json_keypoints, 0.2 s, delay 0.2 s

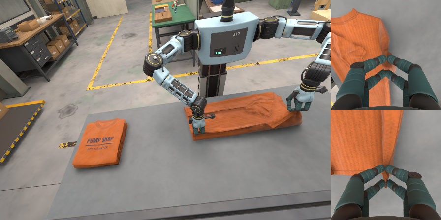R 439 -228 869, 0 0 -100, 100 6 0, 0, tips 19 -9 129, 19 6 127, -19 7 128, -19 -8 128. L 456 262 982, 0 0 -100, 100 -8 0, 0, tips 18 9 128, 19 -6 127, -19 -5 127, -19 5 127. Base. Camera 980 -354 1635, -70 -5 -71, 6 99 -13
{"right": {"points": [439.4, -228.7, 989.4, 429.3, -229.0, 869.4, 449.3, -227.9, 869.4], "thumb": [18.9, -9.0, 128.6], "index": [18.6, 6.4, 127.5], "middle": [-18.6, 7.4, 128.1], "ring": [-18.6, -7.7, 128.3]}, "left": {"points": [455.9, 261.9, 1102.1, 466.0, 261.4, 982.2, 446.1, 263.1, 982.1], "thumb": [18.3, 9.2, 128.4], "index": [18.6, -6.1, 127.4], "middle": [-18.6, -4.9, 127.3], "ring": [-18.6, 5.0, 126.8]}, "base": [0.0, 0.0, 0.000]}

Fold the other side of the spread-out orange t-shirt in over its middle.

{"right": {"points": [464.8, -229.4, 989.5, 454.8, -229.7, 869.5, 474.7, -228.6, 869.5], "thumb": [18.9, 9.0, 118.6], "index": [18.6, -18.7, 111.3], "middle": [-18.6, -18.9, 111.0], "ring": [-18.6, 18.8, 111.4]}, "left": {"points": [455.7, 261.9, 1102.3, 465.8, 261.4, 982.3, 445.9, 263.1, 982.3], "thumb": [18.6, -8.0, 119.6], "index": [18.6, 18.5, 111.8], "middle": [-18.6, 18.8, 112.0], "ring": [-18.6, -18.1, 111.7]}, "base": [-20.6, 0.0, 0.000]}
